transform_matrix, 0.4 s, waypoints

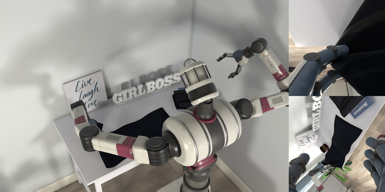R 378 -448 1233, 48 42 -76, -74 -26 -62, 98, tips 0 -59 146, 23 57 147, 0 57 147, -23 57 147. L 535 350 920, -43 -15 -89, 2 -99 16, 0, tips 0 4 142, 23 10 141, 0 -10 150, -23 12 140. Camera -673 724 2370, 64 -38 -67, -52 -85 -2
right matrix: 0.463 -0.742 0.485 0.378 -0.866 -0.263 0.425 -0.448 -0.188 -0.616 -0.765 1.233; gripper: 0.098; thumb: 0.000 -0.059 0.146; index: 0.023 0.057 0.147; middle: 0.000 0.057 0.147; ring: -0.023 0.057 0.147
left matrix: 0.902 0.018 -0.431 0.535 -0.050 -0.988 -0.148 0.350 -0.428 0.155 -0.890 0.920; gripper: 0.000; thumb: 0.000 0.004 0.142; index: 0.023 0.010 0.141; middle: 0.000 -0.010 0.150; ring: -0.023 0.012 0.140

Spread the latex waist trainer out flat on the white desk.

right matrix: 0.463 -0.743 0.484 0.378 -0.866 -0.263 0.425 -0.448 -0.188 -0.616 -0.765 1.233; gripper: 0.099; thumb: 0.000 -0.059 0.145
left matrix: 0.900 -0.006 -0.436 0.531 -0.019 -1.000 -0.025 0.388 -0.436 0.031 -0.899 0.880; thumb: 0.000 -0.013 0.132; index: 0.023 0.012 0.140; middle: 0.000 0.012 0.140
